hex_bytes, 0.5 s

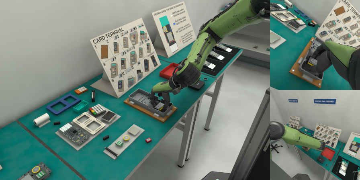R 110 592 734, 0 100 1, -78 -1 63, 29, tips 14 22 124, 24 66 125, 6 67 125, -10 43 56. Base. Camera 1443, 0 57 82, 100 0 0

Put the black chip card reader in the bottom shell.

80080080080080080098D7F773681D80D88181080186F81A800800800800800800
